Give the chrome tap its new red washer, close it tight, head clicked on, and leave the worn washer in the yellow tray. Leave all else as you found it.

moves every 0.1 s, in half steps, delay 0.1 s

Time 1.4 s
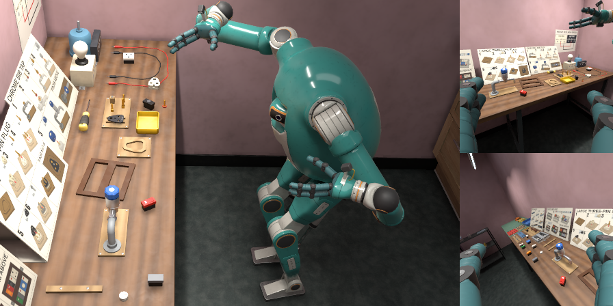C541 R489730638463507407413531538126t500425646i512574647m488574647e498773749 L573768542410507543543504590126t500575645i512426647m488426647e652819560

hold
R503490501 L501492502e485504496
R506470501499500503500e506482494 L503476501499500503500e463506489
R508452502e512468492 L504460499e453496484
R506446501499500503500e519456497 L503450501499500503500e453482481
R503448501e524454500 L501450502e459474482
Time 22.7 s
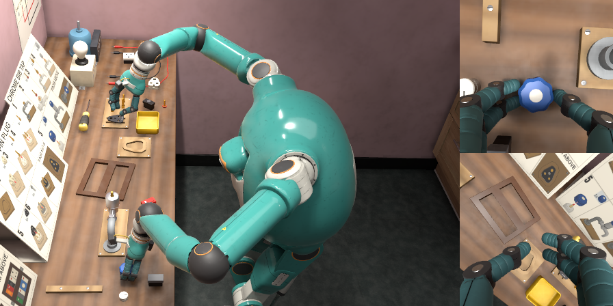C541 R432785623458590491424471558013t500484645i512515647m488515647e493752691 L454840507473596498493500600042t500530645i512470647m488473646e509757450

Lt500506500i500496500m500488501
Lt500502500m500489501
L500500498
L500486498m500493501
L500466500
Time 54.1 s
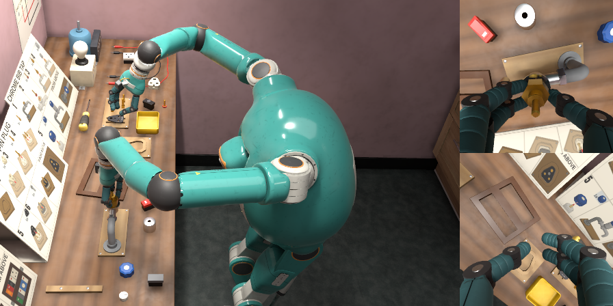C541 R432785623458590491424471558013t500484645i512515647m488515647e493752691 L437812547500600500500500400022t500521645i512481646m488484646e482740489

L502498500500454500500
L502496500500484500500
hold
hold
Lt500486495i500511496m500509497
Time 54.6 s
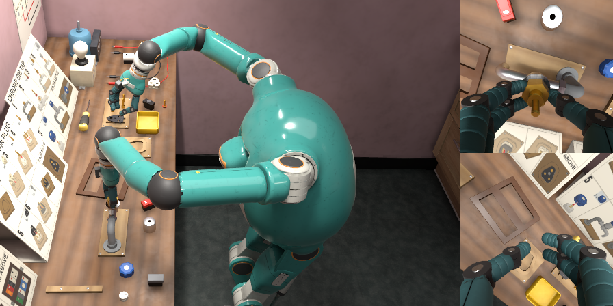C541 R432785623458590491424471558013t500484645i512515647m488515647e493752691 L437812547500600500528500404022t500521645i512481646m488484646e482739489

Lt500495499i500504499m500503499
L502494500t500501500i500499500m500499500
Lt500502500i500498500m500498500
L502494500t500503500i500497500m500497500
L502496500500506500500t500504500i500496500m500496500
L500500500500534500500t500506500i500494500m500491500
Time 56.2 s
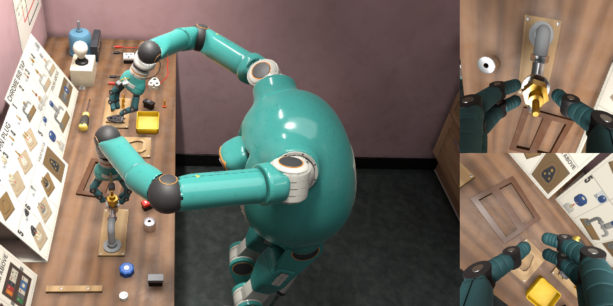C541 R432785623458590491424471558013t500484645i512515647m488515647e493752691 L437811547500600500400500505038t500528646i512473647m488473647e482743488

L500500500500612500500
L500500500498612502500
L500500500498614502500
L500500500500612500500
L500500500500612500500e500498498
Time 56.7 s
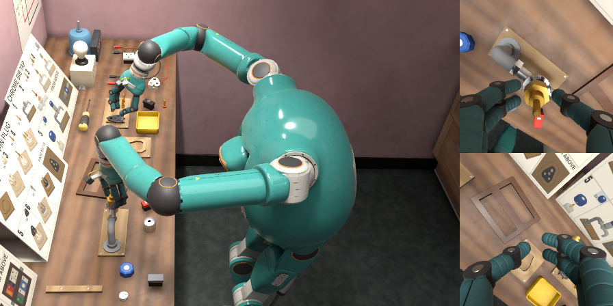C541 R432785623458590491424471558013t500484645i512515647m488515647e493752691 L437811548500600500455500589038t500528646i512473647m488473647e482744488

L500500500500612500500
L500500500500612500500
L500500498498610500500
L500500500498612500500
L500500500500614500500
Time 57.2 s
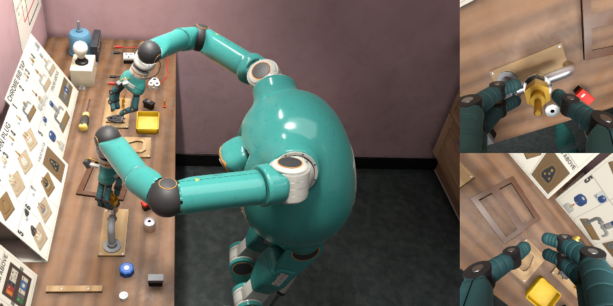C541 R432785623458590491424471558013t500484645i512515647m488515647e493752691 L437811547500600500554500584038t500528646i512473647m488473647e482745488

L500500500500614500500
L500500500500612500500
L500500500500610500500
L500500500500600500500
L500500500500584500500
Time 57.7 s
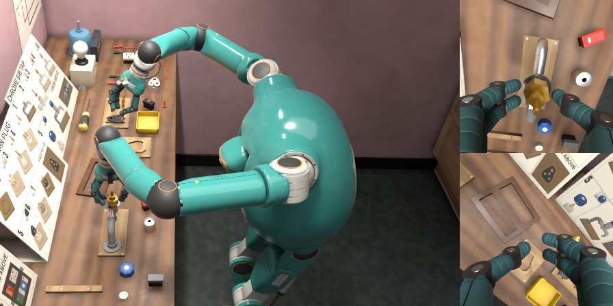C541 R432785623458590491424471558013t500484645i512515647m488515647e493752691 L437811547500600500600500498038t500528646i512473647m488473647e482746487

L500500500500550500500
hold
hold
hold
L500502500t500492500i500508500m500508500
Lt500498500i500502500m500502500
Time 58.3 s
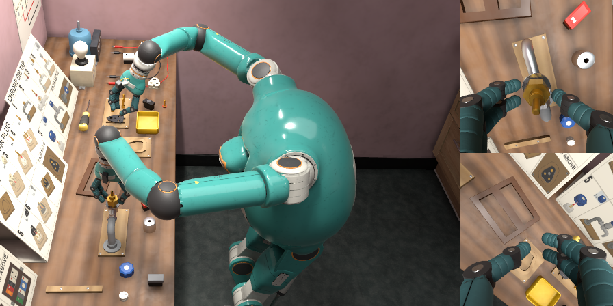C541 R432785623458590491424471558013t500484645i512515647m488515647e493752691 L437811547500600500597500476036t500527646i512474647m488474647e482747487

L500504500t500492498i500506499m500506499
Lt500500499i500505500m500505500
Lt500500501
L498502500500496502500t500501501m500504501
L500502500500468500500i500501500m500502500
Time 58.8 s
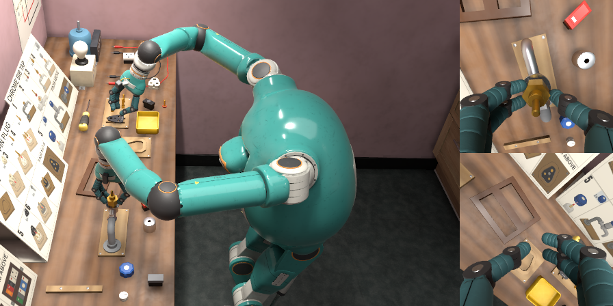C541 R432785623458590491424471558013t500484645i512515647m488515647e493752691 L437811547500600500597500478027t500525646i512480647m488481647e482747487

L500502500500436500500t500492497i500505498m500505498
L500500500500414500500t500484494i500510496m500510496e500490502
L500498500500404500500t500480492i500514495m500513495
L500498500500398500500t500484495i500511497m500511496
L500498498500394500500t500483494i500511496m500512495
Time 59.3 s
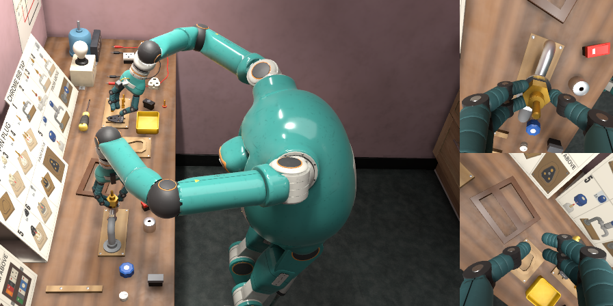C541 R432785623458590491424471558013t500484645i512515647m488515647e493752691 L437812548500600500585500552023t500523645i512483646m488482646e482746488

L500498498502396500500t500485495i500509497m500511496
L498498498502396500500t500487495i500508497m500510496
L498498498500396500500t500485495i500509497m500511496
L500498500500396500500t500483494i500511496m500512496
L500496500502396500500t500482493m500513495
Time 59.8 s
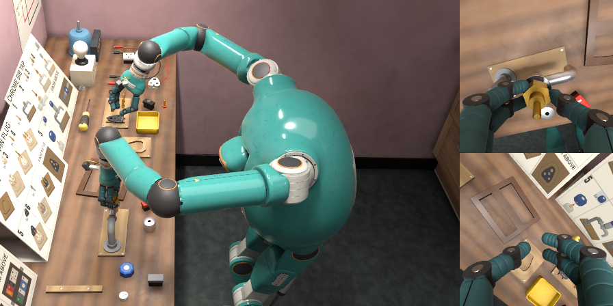C541 R432785623458590491424471558013t500484645i512515647m488515647e493752691 L437812548500600500505500600023t500523645i512483646m488483646e482745488

L498496498502396500500t500485494i500509496m500511496e500488500
L498496498500396500500t500487496i500508498m500509497
L498496500500396500500t500485495i500509497m500511496
L500498500500394500500t500483494i500510497m500512496
L500498500502396500500t500483493i500511496m500514495
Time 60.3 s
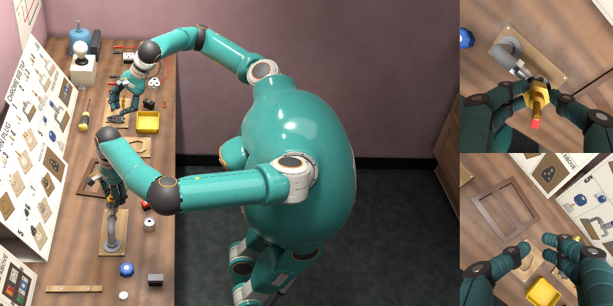C541 R432785623458590491424471558013t500484645i512515647m488515647e493752691 L437812548500600500420500560022t500522645i512483646m488482646e482744488

L500498500502396500500t500482493i500513495m500516494
L500496500500396500500t500484494i500511496m500514495
L500496500500396500500t500483494i500512496m500515495
L498496500502396500500t500485495i500510497m500514496
L498496500502398500500t500483494i500512496m500515495
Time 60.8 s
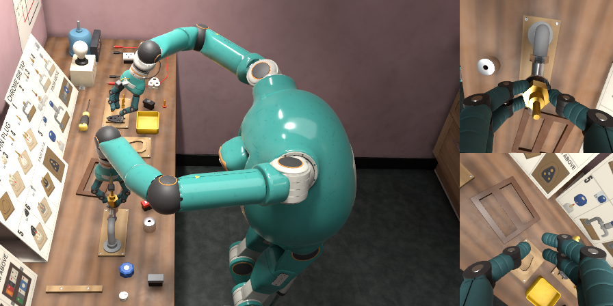C541 R432785623458590491424471558013t500484645i512515647m488515647e493752691 L437811548500600500405500468022t500522645i512483646m488482647e482743488

L500498500500398500500t500482493i500513495m500516494e502486502
L500500500500396500500i500514495m500517493
L500500500500396500500
L500500500502394500500
L498498500502398500500
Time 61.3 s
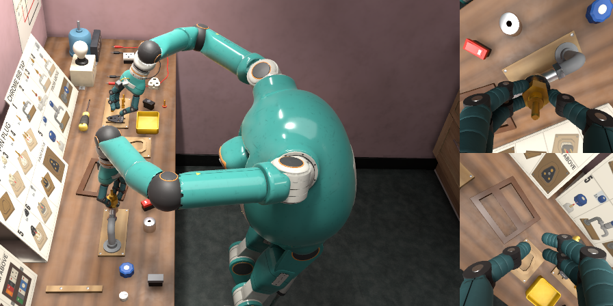C541 R432785623458590491424471558013t500484645i512515647m488515647e493752691 L437811548500600500473500404022t500521645i512483646m488482647e482740488

L498498500500408500500
L498498500500422500500
L500494500500454500500
L502492498
L502492500500498500500t500485495i500511496m500514495
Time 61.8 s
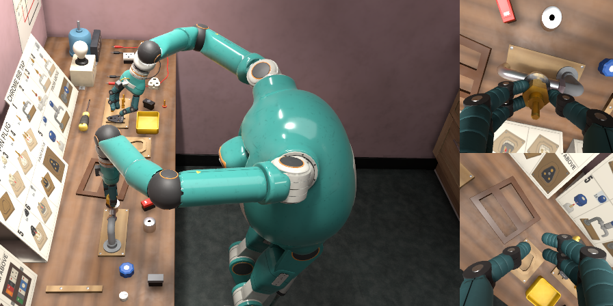C541 R432785623458590491424471558013t500484645i512515647m488515647e493752691 L437810547500600500528500404022t500522645i512483646m488482646e482739489

Lt500488496i500509497m500512496
hold
Lt500487495
L500498500t500484494i500512496m500515495
L500486500t500482493i500513495m500516494
R500500498 L500470498
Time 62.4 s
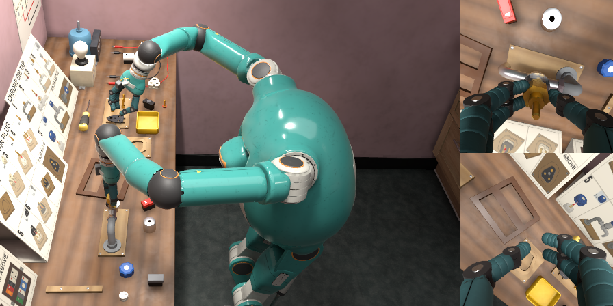C541 R432785623458590491424471558013t500484645i512515647m488515647e493752691 L437809548500600500528500404022t500522645i512483646m488482647e482738489

R501502484 L504450493
R503508464502498498500 L506436483
R507512436503494496500 L515438458
R508518412503490496500 L522448433
R511520398503490496500 L527456420
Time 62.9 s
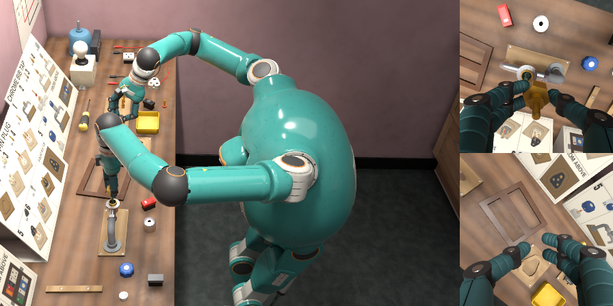C541 R433787610461591490421472554013t500484645i512515647m488515647e485754682 L440794539499600500528500404022t500522645i512483646m488482646e487730480

R511520396503490496500 L529458420
R511520396501490496500 L529458420e547476438
R511520398501490496500 L529458420e551474443
R511520398503490496500 L529458420
R510520394503488496500 L529458418
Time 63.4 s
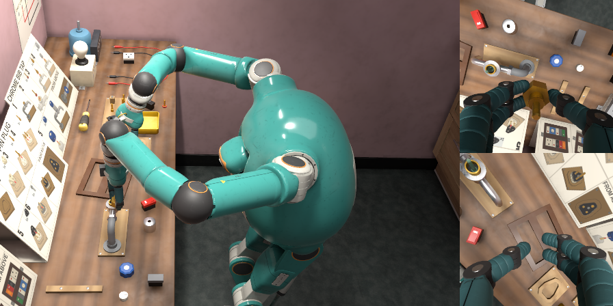C541 R436793582465593489415474546013t500484645i512515647m488515647e472758659 L448783517499600500528500404022t500522645i512483646m488482646e501724463

R511520396501488496500 L529458420
R511520396501490496500 L527458420
R511518398501490496500 L528460424
R509518406503490496500 L525464430
R507516428502492498500 L519474447
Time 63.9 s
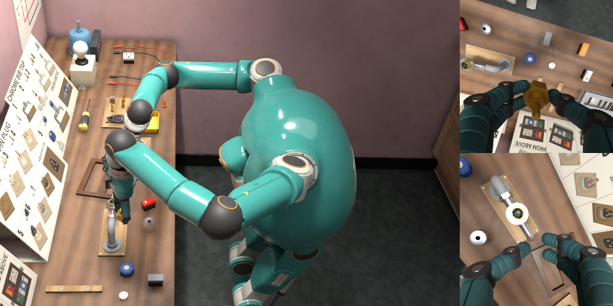C541 R439798554470595488410476536013t500484645i512515647m488515647e468759634 L455772496499600500528500404022t500522645i512483646m488482646e516722452

R506508452500494498500 L511484468
R502504478 L505490485
hold
hold
hold
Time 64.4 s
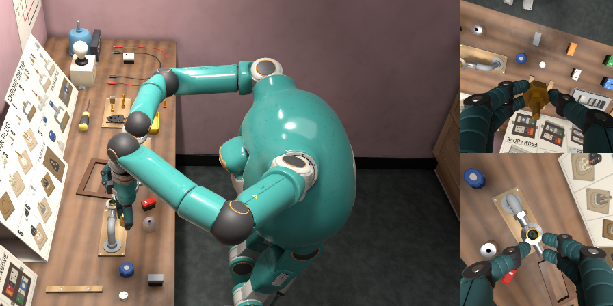C541 R440800548472595488409477534013t500484645i512515647m488515647e468758628 L457770491500600500528500404022t500522645i512483646m488482646e519721450

R496510491
R491520484
R490530488
R489532494
R491530496
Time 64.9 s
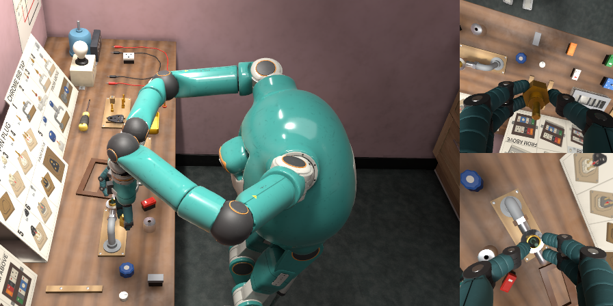C541 R438805545472595488409477534013t500484645i512515647m488515647e468761626 L457770491500600500528500404022t500522645i512483646m488482646e519721450

R495522497
R496512499
hold
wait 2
Rt500506500m500493499
hold
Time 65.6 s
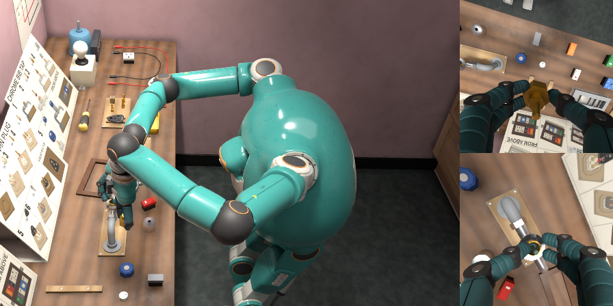C541 R437808545472595488409477534013t500484645i512515647m488515647e469762625 L457770491500600500528500404022t500522645i512483646m488482646e519721450

Rt500507500
Rt500505499m500493498
hold
Rt500504499m500492497
Rt500506498m500492496
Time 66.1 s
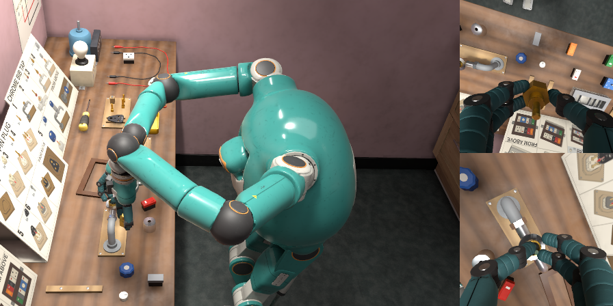C541 R437808545472595488409477534003t500491645i512515647m488507645e469762625 L457770491500600500528500404022t500522645i512483646m488482646e519721450

Rt500508498m500491496
Rt500509497
Rm500491496
hold
hold
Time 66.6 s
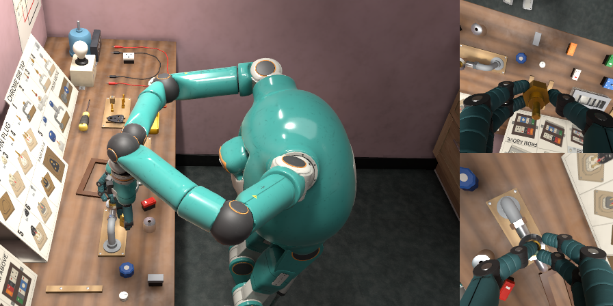C541 R437808545472595488409477534001t500493645i512515647m488507645e469762625 L457770491500600500528500404022t500522645i512483646m488482646e519721450

R500488500
R500474500
R501460504e498486502
R501456515
R504468548
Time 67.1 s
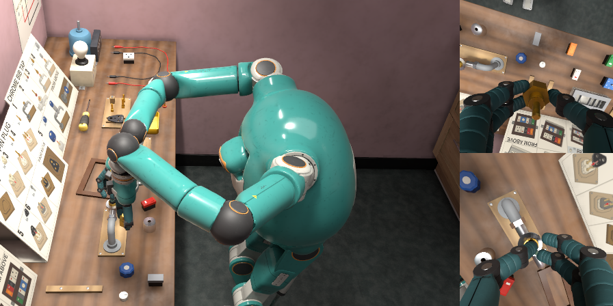C541 R437802546471595488409477534001t500493645i512515647m488507645e468759626 L457770491500600500528500404022t500522645i512483646m488482646e518721450

R507482583500502500500
R509496604500512500500
R509500606500522500500
R509502604500526500500 L500500500
R509502604500526498500e522510584
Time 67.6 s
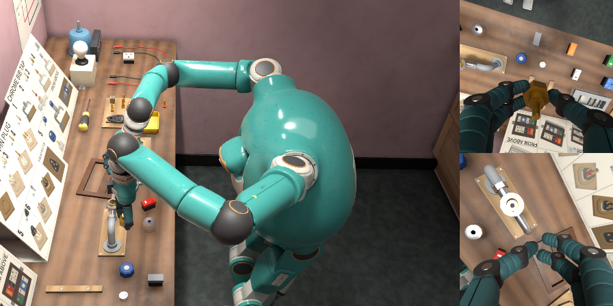C541 R439799569469595490413477544001t500493645i512515647m488507645e470760650 L457770492500600500528500404022t500522645i512483646m488482646e518721450

R507504604500528498500
R509504606500528500500
R509504606500528500500
R509504606502528498500
R509504606502526498500
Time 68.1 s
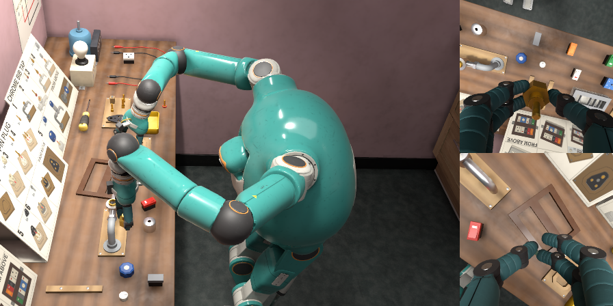C541 R441800598468595498427477565001t500493645i512515647m488507645e479760673 L457770491500600500528500404022t500522645i512483646m488482646e519721450

R507504604500526500500
R507504606500528500500
R509504604500528500500
R509502604500526500500
R507502606500526498500
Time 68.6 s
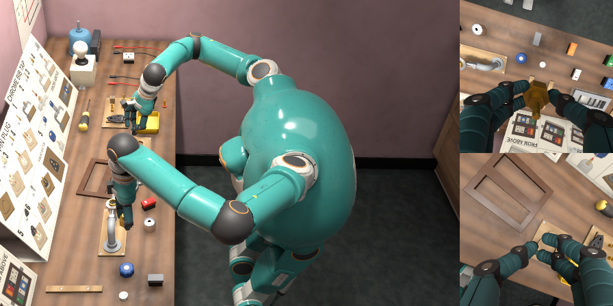C541 R443801627469595506446477581001t500493645i512515647m488507645e495756693 L457770491500600500528500404022t500522645i512483646m488482646e519721450

R507504606500528498500 Li500512496m500517493
R507506606502528500500
R509508606502530500500
R509512604500530500500
R507524597500526500500
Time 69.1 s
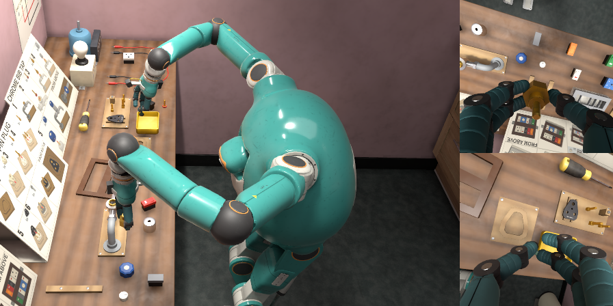C541 R445803656472595514469477592001t500493645i512515647m488507645e513748705 L457770491500600500528500404022t500522645i512483646m488482646e519721450

R508538591502518500500
R505560573502508500500
R505572554
R503566535
R502544521
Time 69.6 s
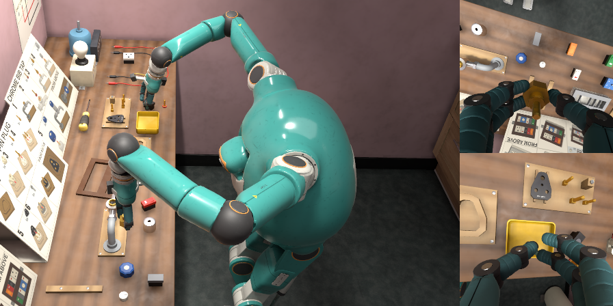C541 R447817676474595518480477595001t500493645i512515647m488507645e522747709 L457770491500600500528500404022t500522645i512483646m488482646e519721450

R500522508
hold
hold
hold
R501514496
R500532492
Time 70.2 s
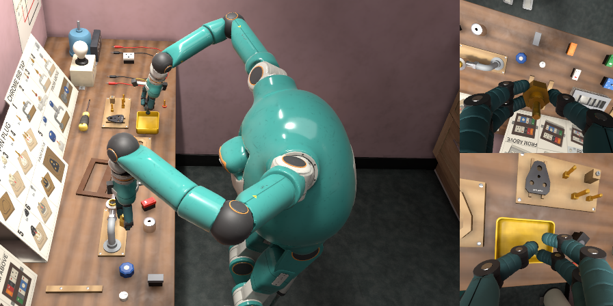C541 R447821677473595518480477595001t500493645i512515647m488507645e522748709 L457770491500600500528500404022t500522645i512483646m488482646e519721450

R500548492
R501552494
R501544496
R500528498
R500514500
